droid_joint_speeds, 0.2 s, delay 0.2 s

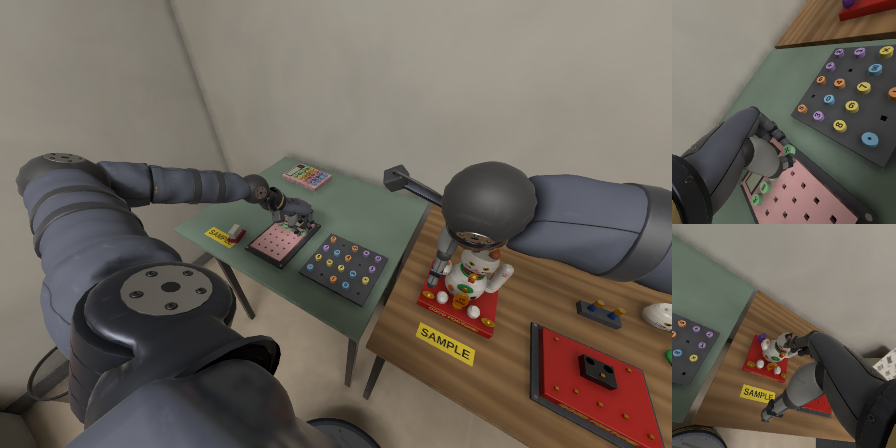R joints 107 5 -90 110 -110 95 -76, 433 85 270, 0 0 -100, 100 0 0, 96, tips 15 -12 123, 21 106 124, 4 106 125, -13 107 122, -28 104 102. L joints 58 95 -85 103 98 -26 -16, 437 493 60, 2 0 -100, -96 27 -2, 5, tips 15 -32 124, 16 -59 126, 7 -45 63, -10 -42 56, -22 -42 50. Torso joints 686. Base. Camera 111 56 602, 53 49 -69, 67 -74 0

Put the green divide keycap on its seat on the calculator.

[0.00, 0.00, 0.00, 0.01, 0.00, 0.00, 0.00, 0.00, 0.000, 0.000, 0.000, 0.000, 0.000, 0.000, 0.000, 0.000, 0.000, 0.000, 0.000, 0.000, 0.000, 0.000, 0.000, 0.03, -0.20, -0.06, -0.57, 0.91, -0.48, -1.41, 1.00, 0.000, 0.000, 0.000, 0.000, 0.000, 0.000, 0.000, 0.000, 0.000, 0.000, 0.000, 0.000, 0.000, 0.000, 0.000, 0.000, 0.000, 0.000, 0.00]
